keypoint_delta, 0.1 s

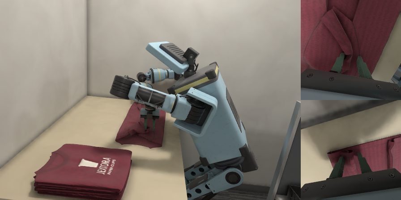R -28 590 1725, 5 100 0, 99 -5 -10, 38. L 45 586 1240, 5 100 0, 99 -5 -10, 36. Base. Camera 617, 3 31 95, 100 -9 0

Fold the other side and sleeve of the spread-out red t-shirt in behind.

R501499499485502502523498498 L501500500529497496481503501 B500500500
